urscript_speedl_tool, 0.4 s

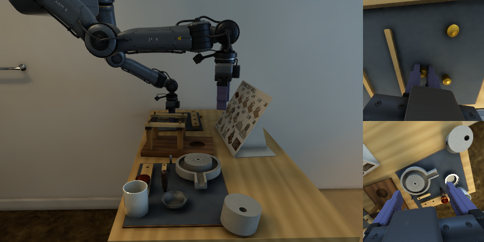R 131 214 824, 0 100 0, -24 0 -97, 94. L -60 505 1521, 0 100 0, -24 0 -97, 16. Base. Camera 528, 0 32 95, 100 1 0

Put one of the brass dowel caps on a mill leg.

speedl(in_tool([0.000, 0.000, 0.000, 0.00, 0.00, 0.00]), a=5) # right
rq_move(0) # right
speedl(in_tool([0.003, 0.036, -0.078, 0.00, 0.00, 0.00]), a=5) # left
rq_move(255) # left
set_base([0.000, 0.000, 0.000])
